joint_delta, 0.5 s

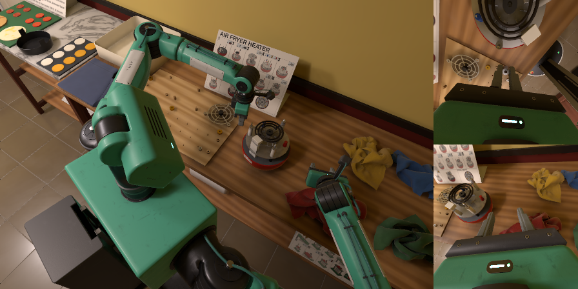R joints 69 69 -68 132 54 -51 39, 567 -216 1101, 69 42 -59, 52 -85 0, 52. L joints 103 37 -101 108 99 -83 13, 543 132 1062, 0 -1 -100, -83 -55 1, 15. Torso joints 676. Base. Camera -10 -323 1887, 40 43 -81, 74 -67 1

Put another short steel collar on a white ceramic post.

R501501500501501500500500 L487447501411499498393486 B500500500
